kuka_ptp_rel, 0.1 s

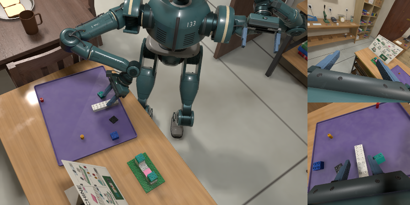R joints 92 49 -112 133 -127 108 145, 379 -282 64, 34 -56 -75, -86 -52 -1, 52. L joints 39 96 29 137 -85 83 50, 327 312 466, 93 -5 -36, -4 -100 2, 110. Torso joints 334. Base. Camera 1192 -32 1264, -57 -2 -82, -12 99 6

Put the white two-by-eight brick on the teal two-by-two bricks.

R: PTP_REL {A1 0.06, A2 -0.05, A3 0.01, A4 0.02, A5 0.09, A6 0.04, A7 0.04}
L: PTP_REL {A1 -0.05, A2 0.16, A3 0.02, A4 -0.16, A5 0.09, A6 -0.11, A7 -0.07}
SET_torso({t1 -0.8})
